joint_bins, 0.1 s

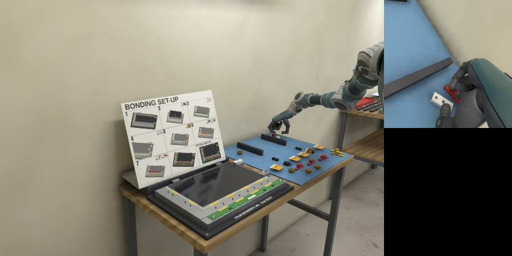R joints -26 53 61 36 83 -60 -69, 144 -782 28, 0 0 -100, 93 -36 0, 15, tips 17 26 106, 17 68 107, 6 43 74, -10 41 66, -22 39 59. Torso joints 784. Base. Camera 693 796 565, -5 -95 -30, -100 5 1

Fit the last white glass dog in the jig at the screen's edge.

131 127 126 125 128 130 125 41 128 128 128 128 128 128 128 128 128 128 128 128 128 128 128 128 128 128 128
